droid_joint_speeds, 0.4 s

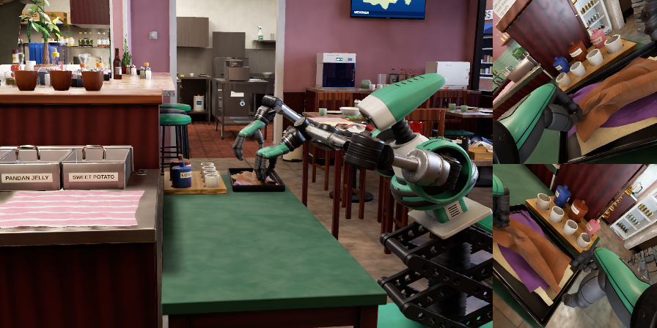R joints 120 57 -64 92 83 -83 22, 663 -253 75, -5 7 -100, 97 24 -3, 62, tips 15 8 125, 21 85 125, 4 85 125, -12 86 121, -28 87 109. L joints 134 20 -90 97 58 -84 83, 655 -35 37, 21 -2 -98, -98 -7 -20, 0, tips 15 -41 124, 22 -51 126, 2 -46 125, -12 -46 121, -28 -49 109. Torso joints 28. Base. Camera 963 1824 432, -13 -97 -18, -99 13 2

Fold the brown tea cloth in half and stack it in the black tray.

[0.00, 0.00, 0.00, 0.00, 0.00, 0.00, 0.00, 0.35, 0.000, 0.000, 0.000, 0.000, 0.000, 0.000, 0.000, 0.000, 0.000, 0.000, 0.000, 0.000, 0.000, 0.000, 0.000, 0.02, 0.02, 0.08, 0.00, 0.13, -0.02, -0.11, 1.00, 0.000, 0.000, 0.000, 0.000, 0.000, 0.000, 0.000, 0.000, 0.000, 0.000, 0.000, 0.000, 0.000, 0.000, 0.000, 0.000, 0.000, 0.000, 0.000]
